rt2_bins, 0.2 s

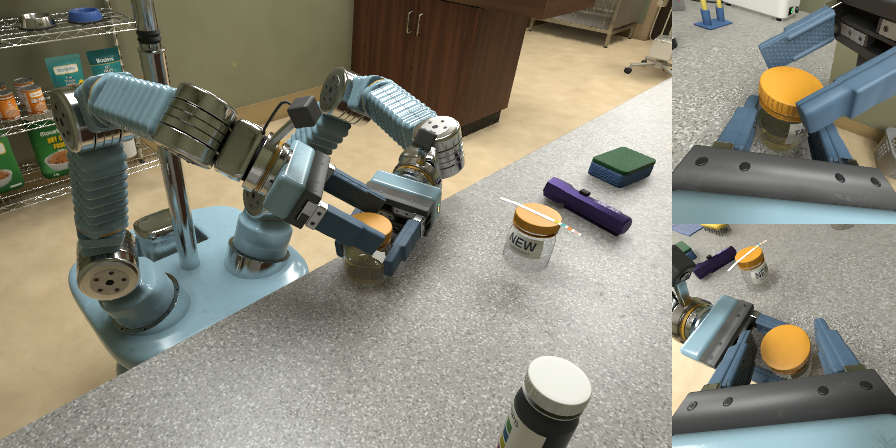R 603 -31 991, 65 60 -47, 68 -73 0, 68. L 601 -32 942, 27 -93 -26, -96 -28 0, 57. Camera 922 -387 1312, -60 56 -57, 67 74 3

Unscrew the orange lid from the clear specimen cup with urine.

0 128 128 128 128 129 78 71 128 128 129 128 128 145 126
